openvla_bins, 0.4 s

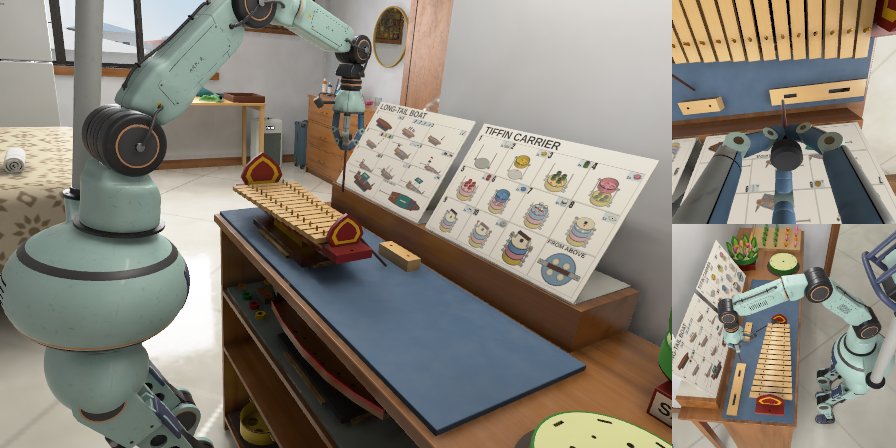R 28 -220 1320, -7 94 34, 11 -33 94, 2, tips 0 -8 146, 9 5 147, -9 5 147. Base. Camera 501, 7 -94 -34

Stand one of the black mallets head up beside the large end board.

81 94 173 128 140 133 0 128 128 128 128 128 128 128 128 128 128 128 128
